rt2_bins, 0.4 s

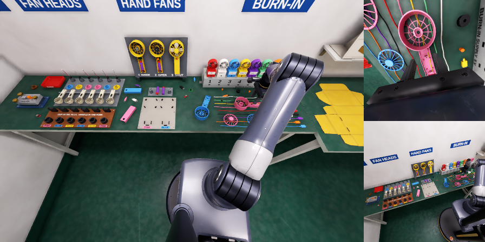R 606 -238 67, 0 0 -100, 99 11 0, 47. Base. Camera 8 160 743, 49 6 -87, 11 -99 0

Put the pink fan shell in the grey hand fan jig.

0 129 128 110 127 128 129 147 128 128 128
